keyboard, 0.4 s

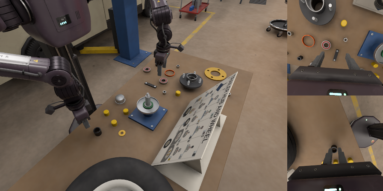R -271 568 404, 1 100 0, -55 0 84, 19. L 83 533 731, 0 100 0, -39 0 -92, 70. Base. Camera 664, -3 71 71, 100 4 0

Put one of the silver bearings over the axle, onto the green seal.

L> d16 f64 w40 z3
